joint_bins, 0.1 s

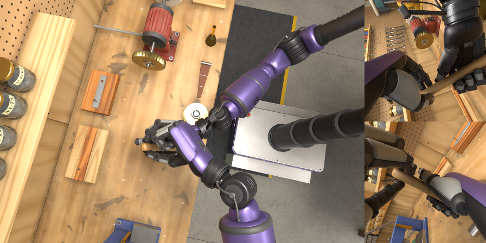R joints 32 -5 -58 75 -32 -18 162, 774 367 152, 19 97 11, 95 -16 -28, 0, tips 113 168 139, 39 92 142, 9 87 132, -21 81 122, -52 94 141. L joints 62 58 -71 128 18 -51 -9, 801 280 263, 84 27 -47, -30 95 1, 22, tips 26 -57 217, 41 -105 219, 11 -105 218, -18 -75 98, -39 -73 89. Torso joints 581. Camera 688 295 1077, 3 -15 -99, -98 -21 0

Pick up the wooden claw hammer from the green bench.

127 126 130 125 125 131 128 0 128 128 128 128 128 128 128 128 128 128 128 128 128 128 128 128 128 128 128 128 128 128 11 127 132 130 129 126 128 128 126 129 128 128 128 128 128 128 128
